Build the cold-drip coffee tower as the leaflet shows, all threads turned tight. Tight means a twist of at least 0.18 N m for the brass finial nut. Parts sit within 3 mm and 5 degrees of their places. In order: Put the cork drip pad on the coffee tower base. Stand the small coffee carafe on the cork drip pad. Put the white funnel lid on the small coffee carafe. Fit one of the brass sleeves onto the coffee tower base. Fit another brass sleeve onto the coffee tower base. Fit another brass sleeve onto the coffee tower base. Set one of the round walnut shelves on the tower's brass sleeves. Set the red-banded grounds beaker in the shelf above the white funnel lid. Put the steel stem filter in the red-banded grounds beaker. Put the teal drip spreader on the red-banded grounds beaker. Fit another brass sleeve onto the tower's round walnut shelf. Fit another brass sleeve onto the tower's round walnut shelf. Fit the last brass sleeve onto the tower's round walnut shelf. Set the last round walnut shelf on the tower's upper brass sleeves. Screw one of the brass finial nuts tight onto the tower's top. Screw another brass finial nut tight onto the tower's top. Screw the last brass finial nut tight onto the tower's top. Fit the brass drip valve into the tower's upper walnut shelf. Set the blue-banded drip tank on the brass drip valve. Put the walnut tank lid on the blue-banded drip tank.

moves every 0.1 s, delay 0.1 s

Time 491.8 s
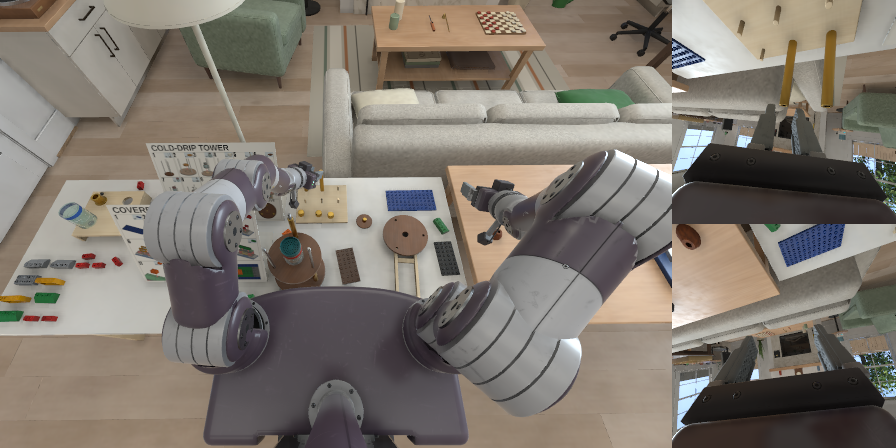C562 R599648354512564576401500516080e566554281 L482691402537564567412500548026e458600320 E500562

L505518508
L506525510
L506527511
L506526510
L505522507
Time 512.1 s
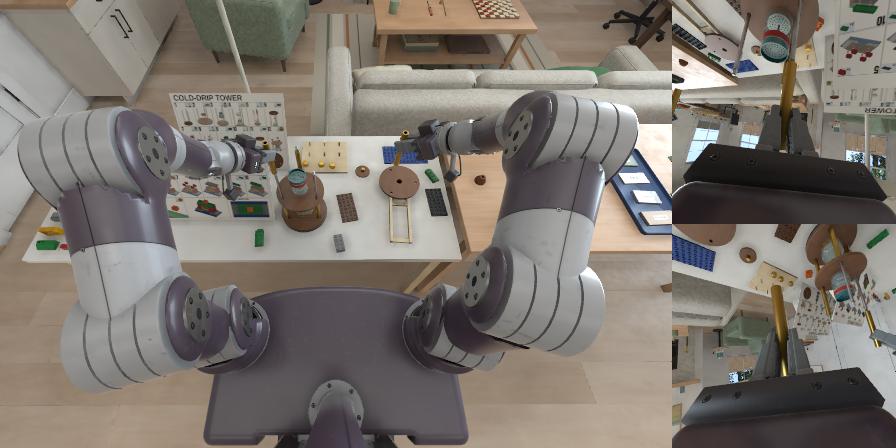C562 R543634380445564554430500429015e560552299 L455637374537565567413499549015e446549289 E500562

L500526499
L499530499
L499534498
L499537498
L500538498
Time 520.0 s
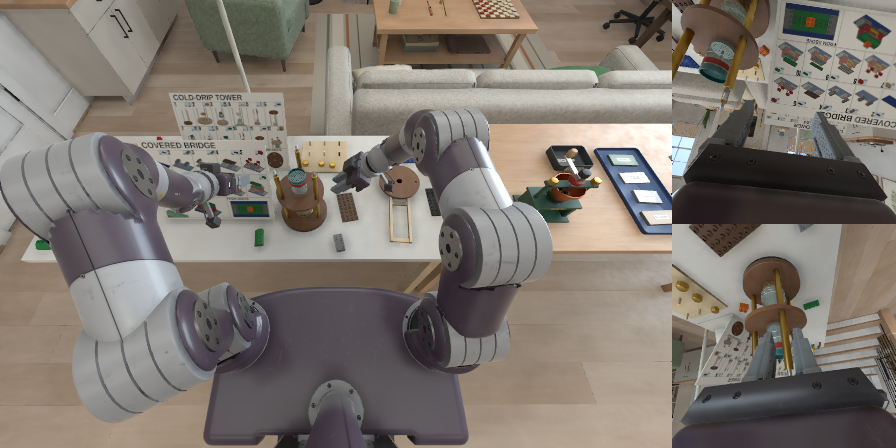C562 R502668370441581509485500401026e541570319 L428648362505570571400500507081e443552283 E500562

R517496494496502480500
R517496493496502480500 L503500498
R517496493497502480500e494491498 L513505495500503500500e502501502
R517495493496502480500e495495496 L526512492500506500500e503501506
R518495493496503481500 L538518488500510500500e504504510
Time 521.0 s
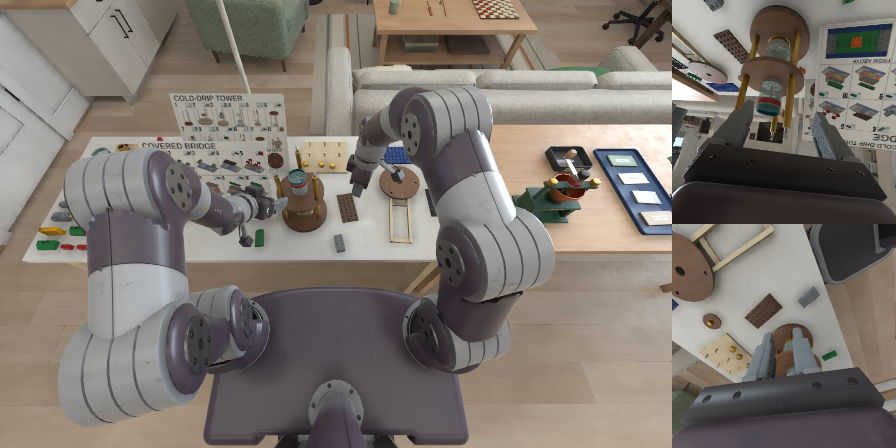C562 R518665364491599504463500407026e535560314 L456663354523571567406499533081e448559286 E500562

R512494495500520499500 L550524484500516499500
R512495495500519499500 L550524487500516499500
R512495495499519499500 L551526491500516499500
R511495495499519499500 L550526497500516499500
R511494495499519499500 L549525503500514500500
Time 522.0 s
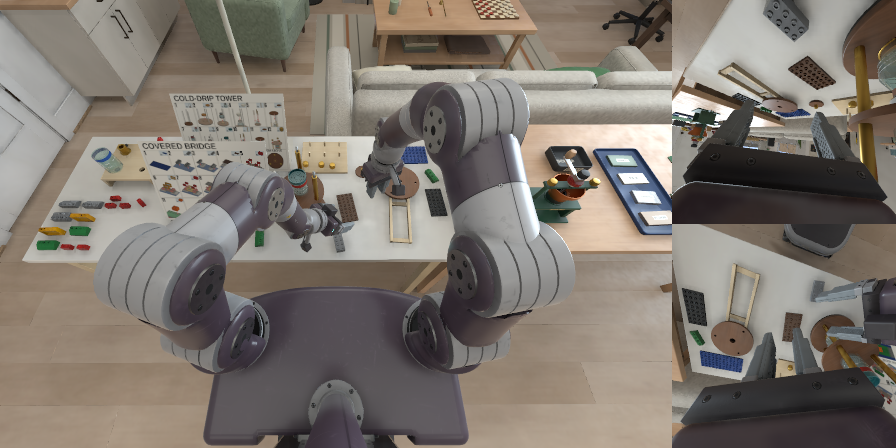C562 R530660359497600505410500456026e540554308 L507691357551571548431500573081e468584303 E500562

R511494494499519499500e504492500 L541523525500506499500e519536511
R510494494499519499500e501494501 L541523525500505499500e518539510
R510495494499519500500e502497501 L540523525500503500500e519539510
R511495494499519500500e503496500 L539522525501502500500e521537513
R511495494499519500500 L534519522501503500500
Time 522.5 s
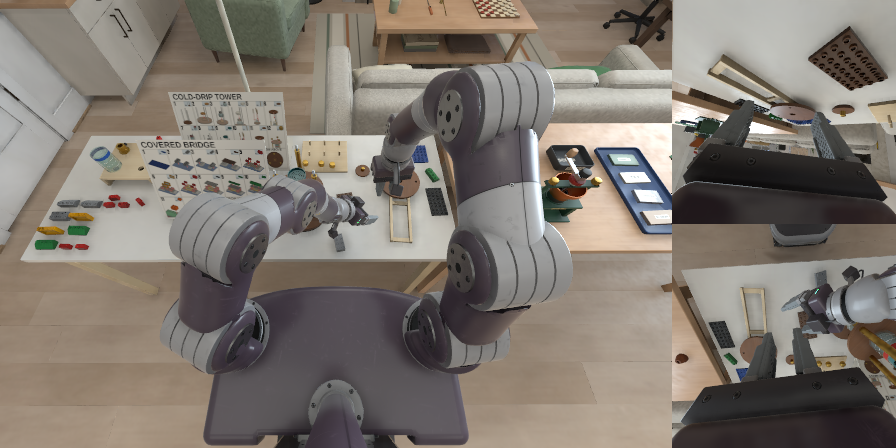C562 R536656357499600504401500490026e542549307 L529703371555571543438500578081e479602311 E500562

R510495494498519500500 L527515517501503500500
R510495494498519500500 L514507509500502500500
R510495494499519500500 L504501503
R509494494499519499500
R509494494499520499500
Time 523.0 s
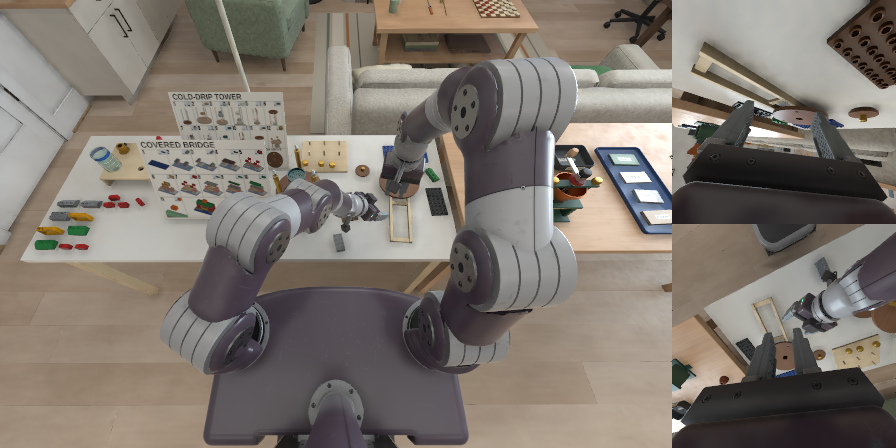C562 R542654354500600502403499525026e544547305 L538709376557571541441500581081e485612316 E500562

R509495494499519500500
R510495495499518500500
R510495495499519500500
R509495494500518500500
R505496496500511500500
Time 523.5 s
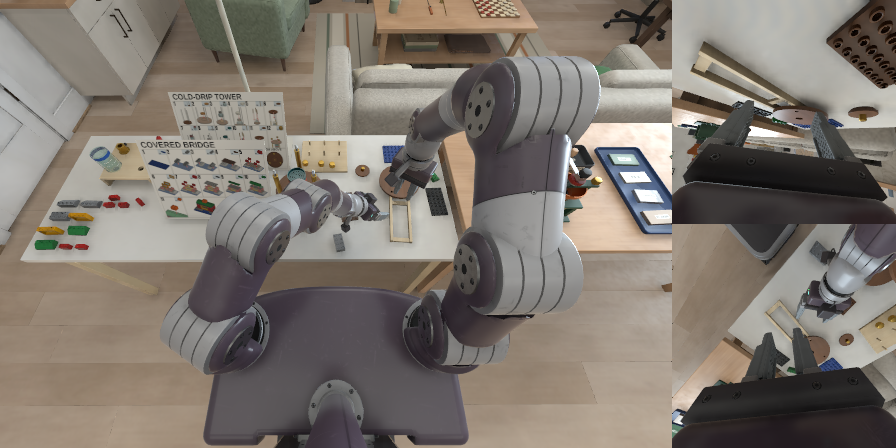C562 R547651352500600500419500558026e547545303 L538709377557571542441500581081e485612316 E500562

hold
R499499499
hold
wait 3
R498500499
hold
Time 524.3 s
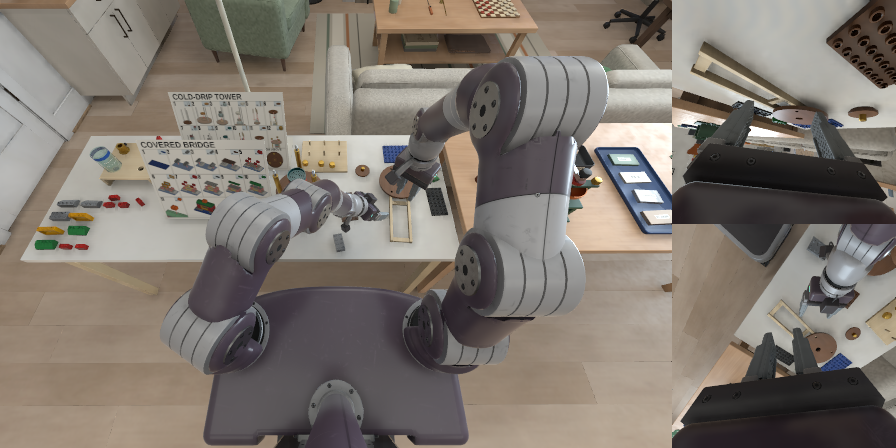C562 R548651351500600500422500563026e548544302 L538709377557571542441500581081e485612316 E500562

hold
hold
B503499500
B512495500
B525489500
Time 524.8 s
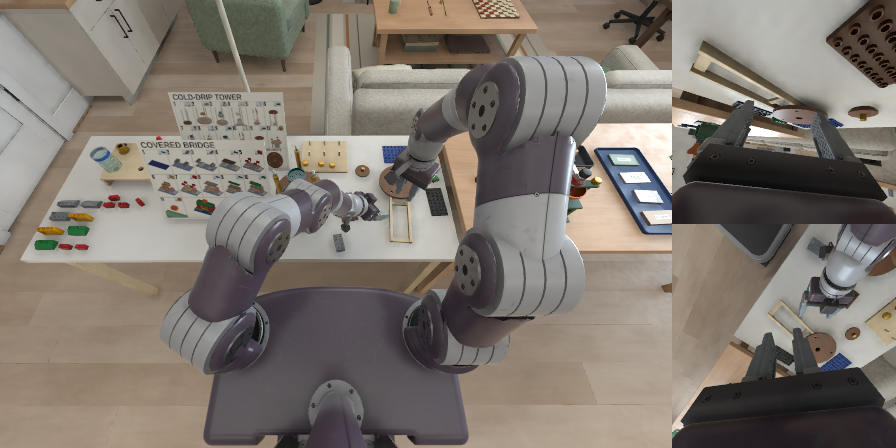C562 R548651352500600500422500563026e548544303 L539709377557571542441500581081e485612317 E500562

L501502502500500500500 B537484500
R502502505 B546480500
B553477500
B555476500
B556476500
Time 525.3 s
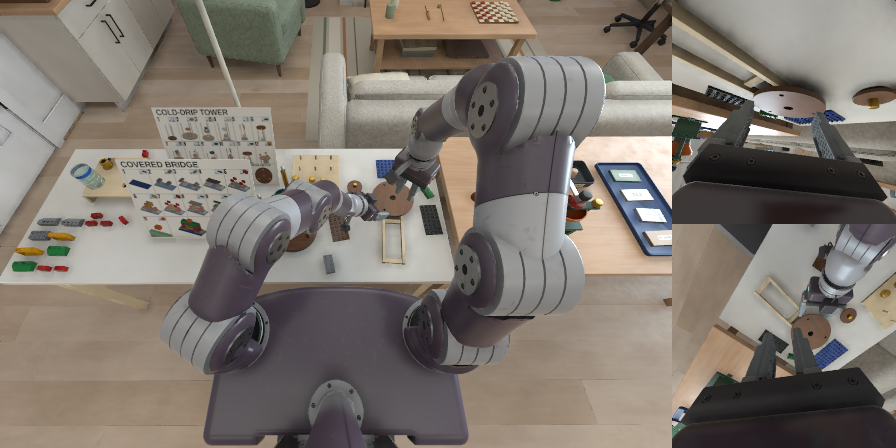C562 R548651352500600500422500563026e546545300 L538709377557571542441500581081e484613313 E500562

L499498498 B553477500
B546480499
B536485499
B525489500
B513494500
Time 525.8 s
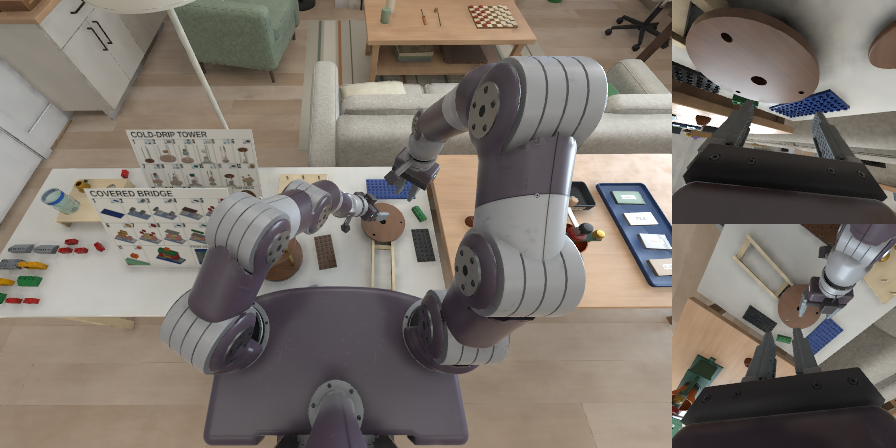C563 R547651350500600500422500563026e546544299 L538709376557571542441500581081e484612313 E500562

hold
hold
hold
hold
hold
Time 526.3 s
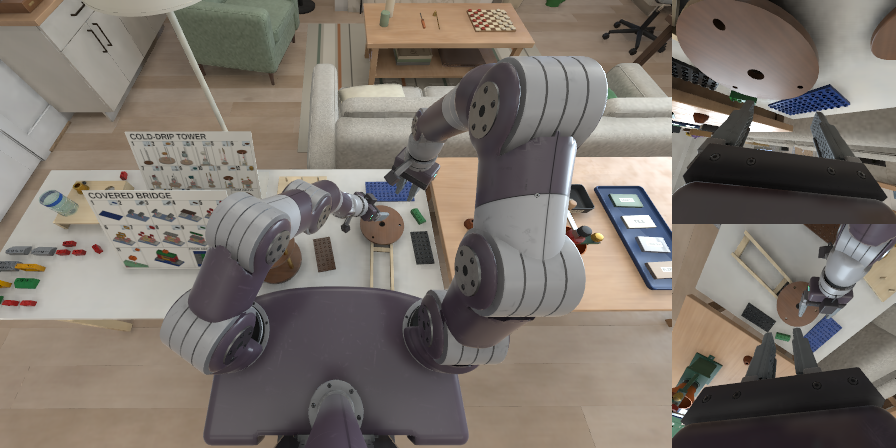C562 R548651352500600500422500563026e548544303 L539709377557571542441500581081e486612317 E500562

hold
hold
hold
hold
L499504499
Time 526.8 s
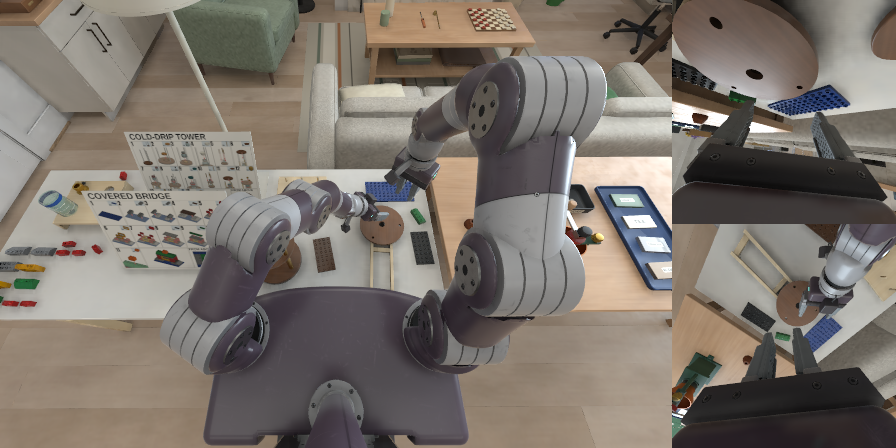C562 R548651352500600500422500563026e548544303 L538709377557571542441500581081e485612316 E500562

L498509499
L498506499
L499501499
hold
hold
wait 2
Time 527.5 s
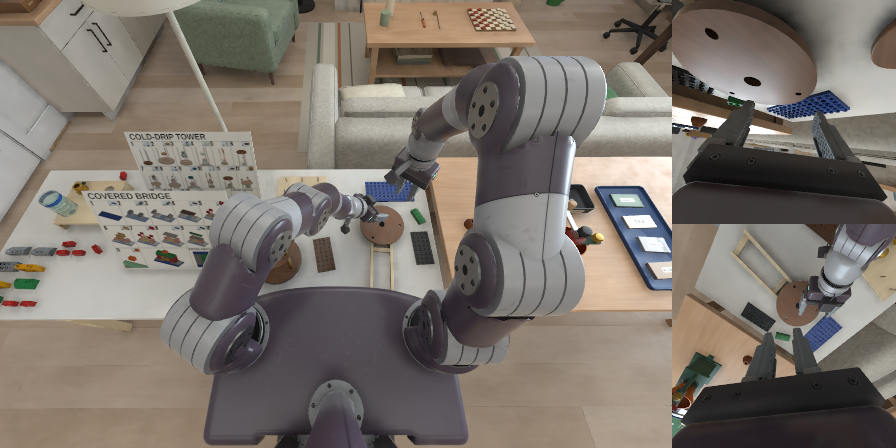C562 R548651351500600500422500563026e548544303 L538712377557571542441500581081e485615316 E500562

hold
L502505499500506499500
L505511500500512499500
L504513500500512500500
L502511499500509500500
L501509499
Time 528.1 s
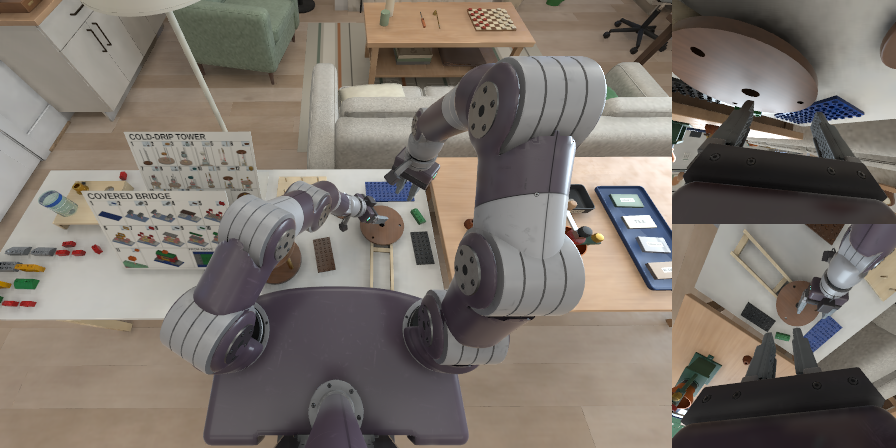C562 R548651351500600500422500563026e548544302 L540716377562571533453500588081e485619320 E500562

L500507499
hold
L499500499
hold
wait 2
R508499497500492500514 L499499499501500500482
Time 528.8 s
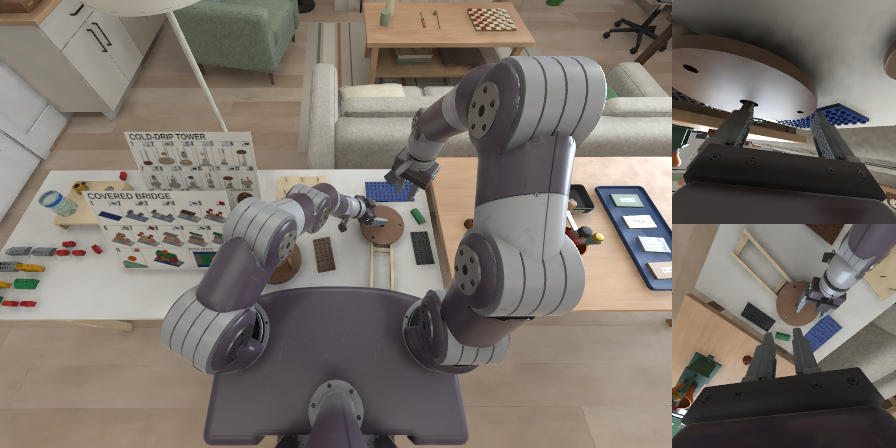C562 R548651351500600500422500563026e548544302 L540719377563571532455500589081e485623321 E500562

R516498494500484500500
R520498493500482500500 L500499499
R520498493500481500500 L500497499
R520498493500481500500 L499485499
R520498493500481500500 L499470498
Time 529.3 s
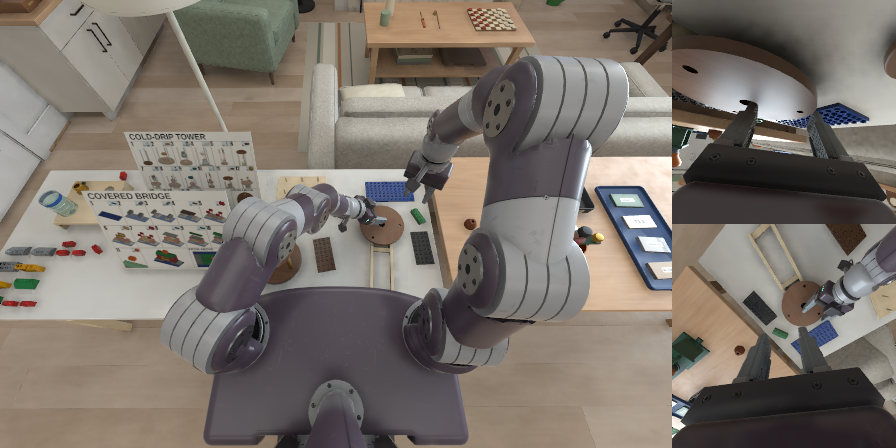C562 R556651349500600500409500541040e551544301 L540719377563571532455500589070e485623321 E500562

R519498493500481499500 L498459491500503499500
R520498493500481499500 L496452482500505499490
R520497493500481500500e505501499 L493449476499507500500e495446494
R519497494500481500500e509500496 L493450473499508500500e494447493
R519498494501481499500 L493451472499508500500
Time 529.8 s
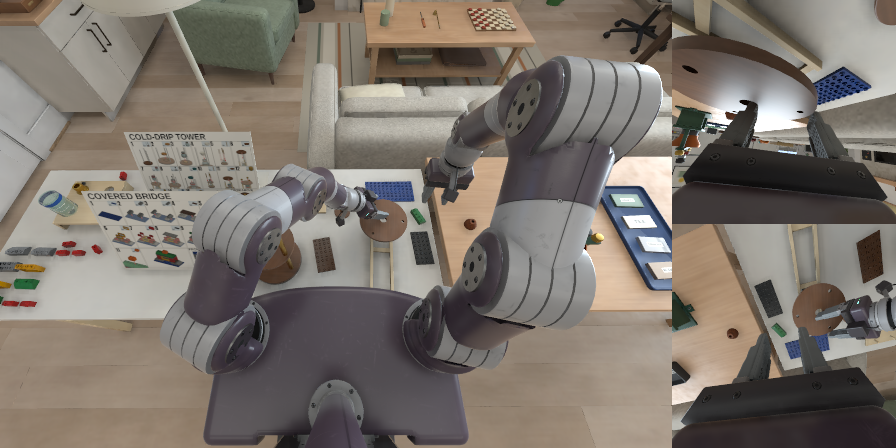C562 R568650346499600500400499503040e557543299 L538696369565571528462499592070e482595317 E500562

R520498493501481499500 L493450472500508500500
R520498493500481500500 L493450471500509500500
R520498494500480500500 L492449470499509499500
R520498494500481499500 L492451471499509499500
R520498493500481499500 L493450471499510500500
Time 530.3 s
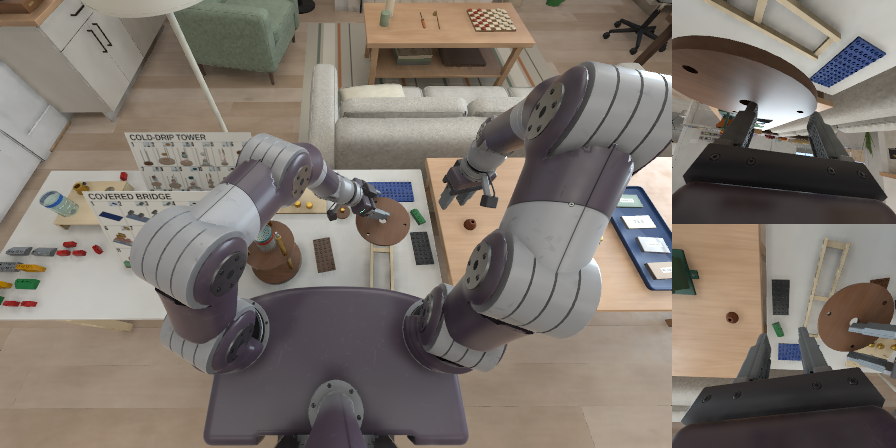C562 R578650344499600500404499471040e561544298 L535673356568570519474499596070e477575309 E500562

R519498493500481499500 L493450471499510500500
R519498493500481499500 L492450471499509500500
R520498493500481500500 L492450472500509500500
R518498494500483500500 L492451472500510500500
R511498496500489499500 L493457475499509500500
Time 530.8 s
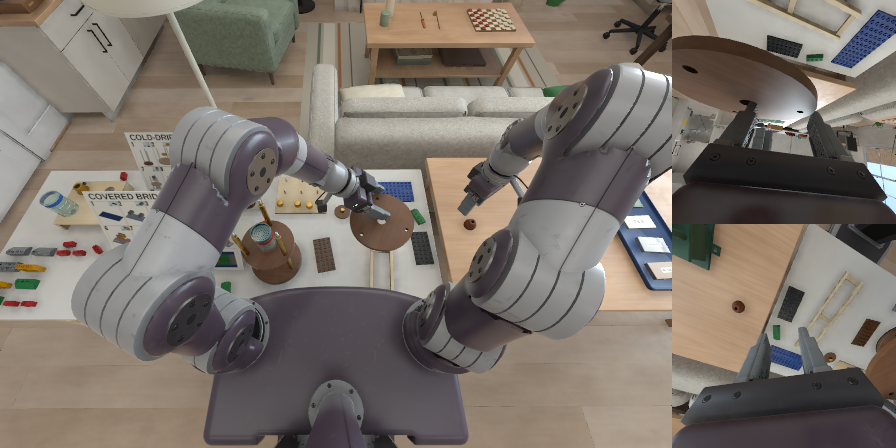C562 R589650340499600500421499439040e567544297 L531647341570571508490499599070e470554295 E500562

L494466480499507500500
L496480488
hold
hold
hold
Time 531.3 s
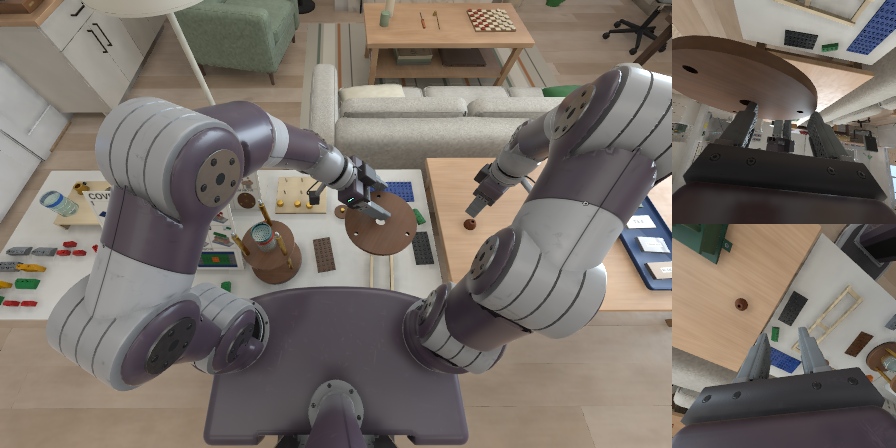C562 R592649340500600500427500432040e568544297 L529633333571571501499499600070e466545287 E500562

B500503500
B501510500
B503521500
B504533500
B506544500
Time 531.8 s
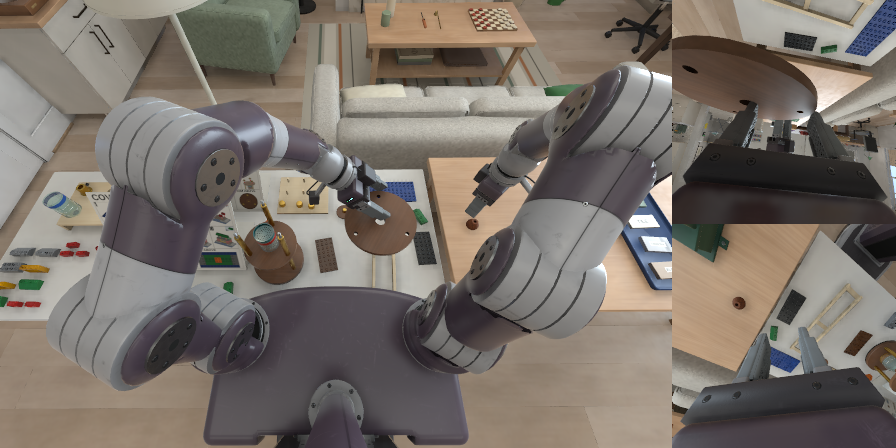C562 R591650340500600500427500432040e565544297 L528633333570571501499499600070e464545287 E500562

B507552500
B507558500
B507562500
B508565500
B509567500
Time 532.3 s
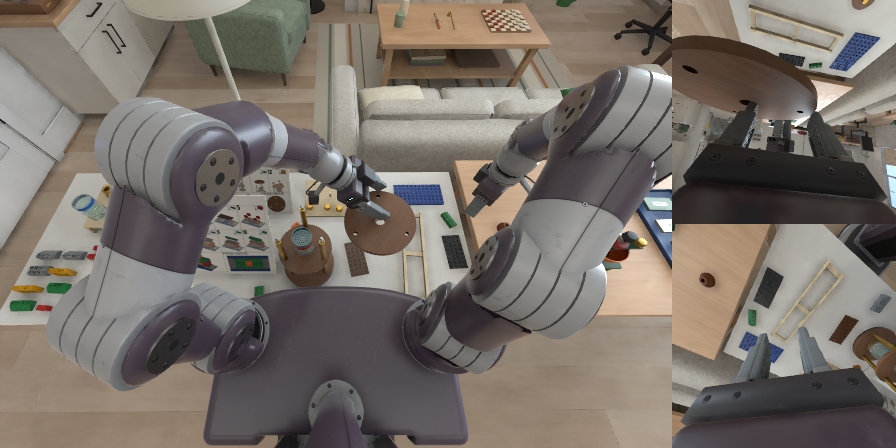C562 R592649340500600500427500432040e564544297 L529633333571571501499500600070e462545287 E500562

B508565500
B508561500
B507555500
B506547500
B505539500
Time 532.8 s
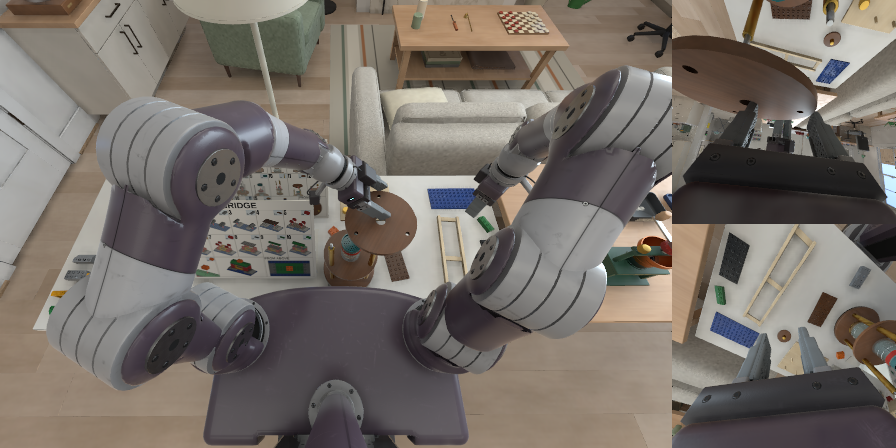C562 R593649340501600500427500432040e569544296 L529633333571571501499500600070e468545286 E500562

B503528500
B502517500
hold
hold
hold
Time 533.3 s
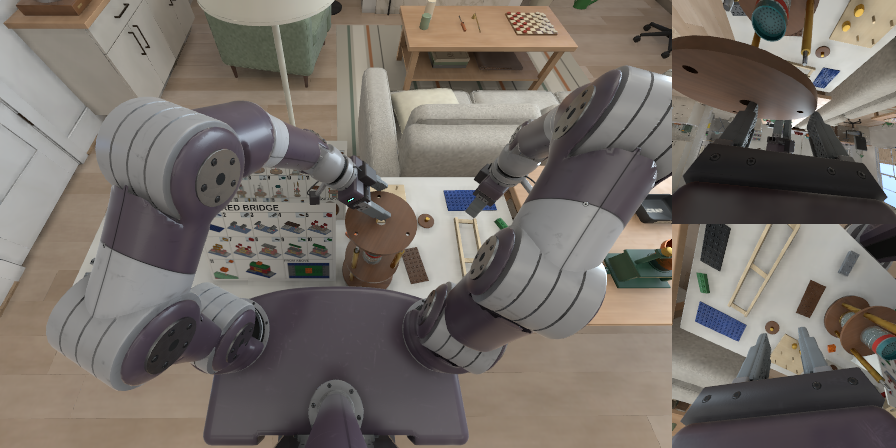C562 R593649340501600500427500432040e569544296 L530632333571571501499500600070e468545286 E500562

hold
hold
hold
hold
hold
